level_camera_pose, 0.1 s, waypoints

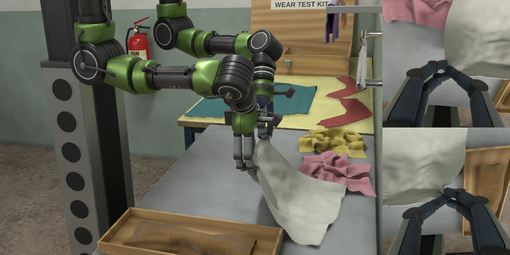R 110 458 1004, 4 100 -2, -32 0 -95, 0, tips 0 -5 141, 12 6 144, -12 6 144. L 178 457 1204, 5 100 -1, -33 0 -95, 0, tips 0 7 145, 12 -6 147, -12 3 145. Base. Camera 1405, -2 34 94, 100 5 0
R527614501504600498468500405000t500500500i500500500m500500500 L545614551505600499467500405000t500500500i500500500m500500500 B500500500

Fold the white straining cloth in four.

R515609506504600498468500405000t500512494i500489495m500489494 L532609556504600499468500405000t500479489i500518491m500514492
